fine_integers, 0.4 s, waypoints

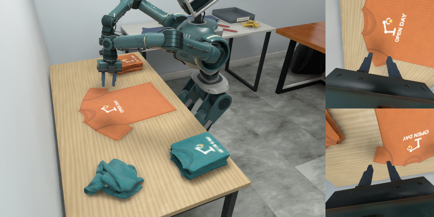R 522 -176 1000, 18 1 -98, -5 100 0, 40. L 569 123 990, 18 1 -98, -98 -3 -18, 40. Base. Camera 713 1262 1619, -29 -77 -57, -93 36 0
52185,-17609,100015,-741,29562,8,3976,56890,12284,98974,-21520,20921,-1780,4036,0,0,0

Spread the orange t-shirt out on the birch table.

57272,-15245,94653,-947,28961,16,3976,59703,14100,93851,-26001,15196,-3093,4036,-3,0,0
